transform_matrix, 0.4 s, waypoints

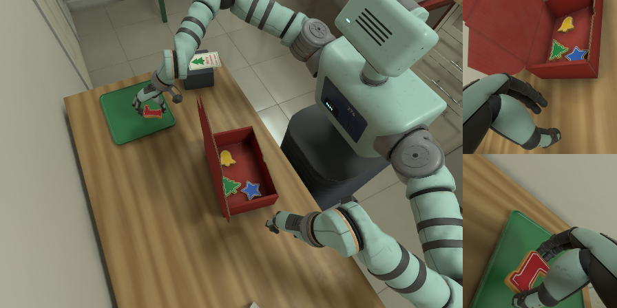R 640 -296 61, 0 0 -100, 94 -34 0, 57, tips 13 3 105, 18 73 106, 4 73 105. L 471 227 129, -10 13 -99, -62 77 17, 32, tips 13 -16 104, 18 -62 106, 4 -61 106. Base. Camera 680 285 759, -25 -41 -87, -89 44 5
right matrix: 0.342 0.940 0.002 0.640 0.940 -0.342 0.001 -0.296 0.002 0.002 -1.000 0.061; gripper: 0.057; thumb: 0.013 0.003 0.105; index: 0.018 0.073 0.106; middle: 0.004 0.073 0.105
left matrix: -0.776 -0.622 -0.104 0.471 -0.631 0.765 0.130 0.227 -0.001 0.167 -0.986 0.129; gripper: 0.032; thumb: 0.013 -0.016 0.104; index: 0.018 -0.062 0.106; middle: 0.004 -0.061 0.106
base: 0.000 0.000 0.000

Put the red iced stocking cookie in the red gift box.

right matrix: 0.138 0.990 0.004 0.569 0.990 -0.138 0.001 -0.307 0.001 0.004 -1.000 0.097; gripper: 0.042; thumb: 0.013 0.014 0.105; index: 0.018 0.065 0.105; middle: 0.004 0.068 0.105
left matrix: -0.776 -0.622 -0.104 0.471 -0.631 0.765 0.131 0.227 -0.002 0.167 -0.986 0.129; gripper: 0.033; thumb: 0.012 -0.017 0.104; middle: 0.004 -0.061 0.105
